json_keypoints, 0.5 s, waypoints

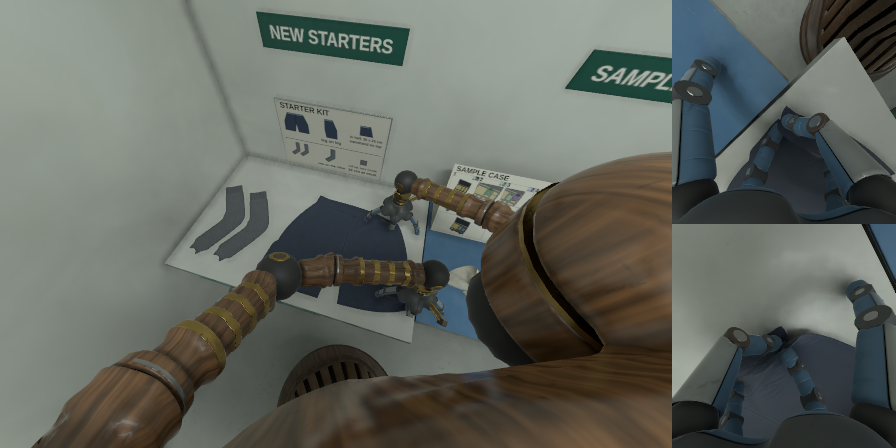R 568 -489 817, 0 0 -100, -77 63 0, 1, tips 0 -18 175, 115 0 177, 1 3 173, -117 0 177. L 239 -377 820, 0 -1 -100, -77 63 -1, 0, tips 0 9 179, 116 0 177, -1 -11 180, -116 0 177. Base. Head -22 56. Camera 100 -31 1739, 51 -21 -83, -38 -93 0
{"right": {"points": [568.4, -488.6, 936.6, 576.6, -495.1, 816.6, 560.3, -481.9, 816.6], "thumb": [0.0, -17.8, 175.1], "index": [115.4, 0.0, 177.3], "middle": [1.0, 2.7, 173.3], "ring": [-116.6, 0.0, 176.7]}, "left": {"points": [238.5, -376.0, 940.0, 231.1, -370.4, 819.9, 246.7, -383.2, 820.0], "thumb": [0.0, 9.0, 178.6], "index": [115.9, 0.0, 176.8], "middle": [-0.6, -10.8, 179.9], "ring": [-115.9, 0.0, 176.8]}, "base": [0.0, 0.0, 0.000], "head": [-0.385, 0.979]}

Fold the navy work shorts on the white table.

{"right": {"points": [569.8, -487.9, 944.9, 577.2, -494.0, 824.8, 561.7, -481.3, 824.9], "thumb": [0.0, 2.6, 161.5], "index": [115.8, 0.0, 176.9], "middle": [-0.1, -27.0, 147.9], "ring": [-116.0, 0.0, 176.8]}, "left": {"points": [241.0, -374.4, 953.4, 232.6, -368.7, 833.4, 248.1, -381.3, 833.4], "thumb": [0.0, -20.8, 156.6], "index": [115.7, 0.0, 176.8], "middle": [0.2, 32.1, 143.4], "ring": [-115.7, 0.0, 176.9]}}
